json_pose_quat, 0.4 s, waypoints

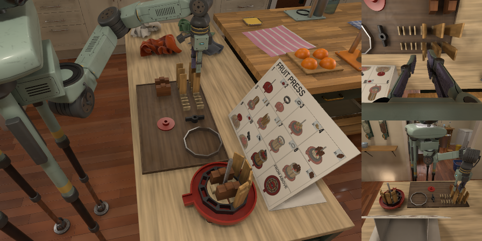R 721 35 168, 0 0 -100, 28 96 0, 26. Base. Camera 301 -699 702, 30 64 -71, 91 -42 0
{"arm": {"position": [0.721, 0.035, 0.168], "rotation": [0.001, -0.139, -0.990, 0.002], "gripper": 0.026}, "base": [0.000, 0.000, 0.000]}

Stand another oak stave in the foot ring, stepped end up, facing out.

{"arm": {"position": [0.723, 0.043, 0.167], "rotation": [0.002, -0.131, -0.991, -0.003]}}
